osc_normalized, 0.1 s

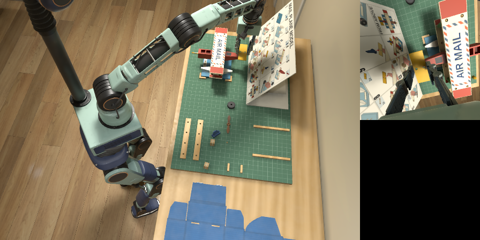R 672 58 1010, 0 0 -100, -82 57 0, 37. Base. Camera -35 -756 2176, 21 45 -87, 90 -44 -1

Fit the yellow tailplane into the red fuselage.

[0.000, 0.000, -0.006, 0.000, -0.001, 0.014, 0.55, 0.000, 0.000, 0.000]
